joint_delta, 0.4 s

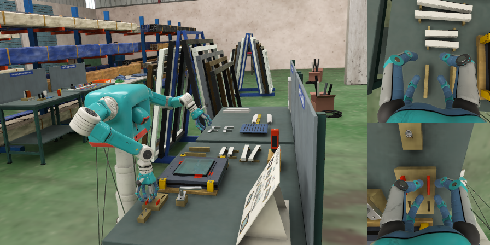R joints 33 94 -69 122 74 -55 -89, 284 -456 38, 0 0 -100, -66 75 0, 35, tips 0 -23 123, 25 0 123, 0 25 123, -25 0 123. L joints 22 67 -23 132 -135 81 9, 441 339 177, 58 -1 -81, 57 -70 42, 60, tips 0 37 123, 37 0 123, 0 -36 123, -37 0 123. Torso joints 537. Base. Camera 772 -1847 712, -21 95 -22, 98 20 -5

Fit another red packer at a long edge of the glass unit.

R498496498495496502500488t500506500i495500500m500493500r506500500 L500500500500500500500501t500500500i500500500m500500500r500500500 B500500500
